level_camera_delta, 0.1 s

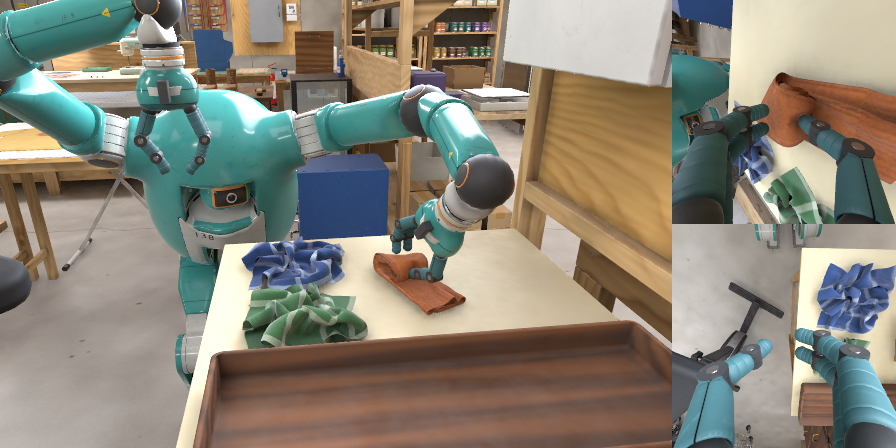R -255 208 749, 0 100 0, 98 0 18, 24, tips 0 -22 145, 12 20 146, -12 20 146. L 121 373 730, -30 76 57, 36 64 -68, 33, tips 0 25 146, 12 -24 147, -12 -25 146. Base. Camera 1219, 0 39 92, 100 1 0

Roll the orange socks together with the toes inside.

R500500500500500500501t500500500i500500500m500500500 L501498498499502499501t500500500i500499500m500500500 B500500500
